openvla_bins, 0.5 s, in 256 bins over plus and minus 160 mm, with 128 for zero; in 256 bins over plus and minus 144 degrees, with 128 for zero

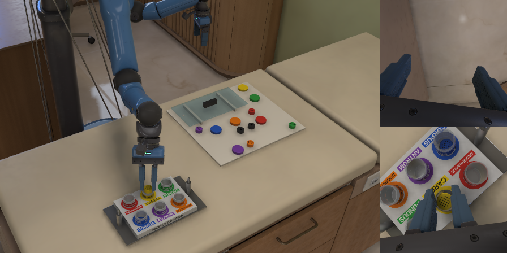R -129 181 1462, -3 99 17, -100 -3 -2, 25. L 49 -418 2260, -4 77 63, -30 -61 73, 94. Base. Camera 1925, 4 -77 -63

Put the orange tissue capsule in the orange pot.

128 129 129 128 128 128 130 128 128 128 128 128 128 255 128 128 128
